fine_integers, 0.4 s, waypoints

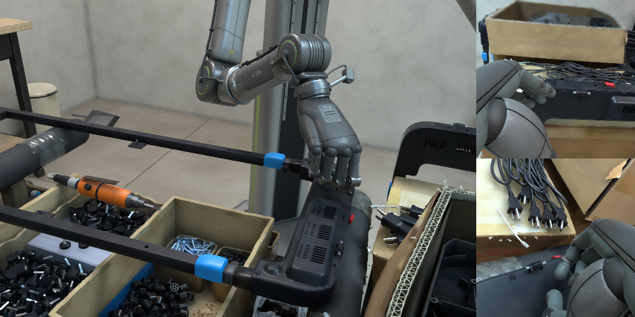R 584 -325 206, -1 1 -100, 100 -4 -1, 6, tips 20 39 128, 21 74 130, 7 52 88, -11 47 78, -26 47 71. L 708 167 308, -26 -60 -76, -86 50 -10, 114, tips 18 13 147, 25 -124 148, 5 -124 149, -15 -125 145, -33 -123 122. Camera 1112 -763 596, -81 38 -46, 41 91 4
58374,-32535,20594,-22547,-21751,13,641,2023,3863,12777,2100,7379,13008,737,5189,8822,-1140,4730,7835,-2570,4678,7112,70806,16742,30808,12140,-22062,5787,11420,1791,1259,14702,2508,-12408,14843,479,-12448,14911,-1493,-12533,14464,-3343,-12295,12239

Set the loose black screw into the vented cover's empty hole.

58318,-32450,20697,-29293,-11474,-91,592,2031,3854,12778,2091,7286,13069,730,5208,8855,-1141,4733,7849,-2554,4678,7117,70826,16782,30783,12144,-22061,5784,11420,1789,1258,14701,2510,-12407,14843,479,-12448,14911,-1495,-12533,14464,-3345,-12295,12239
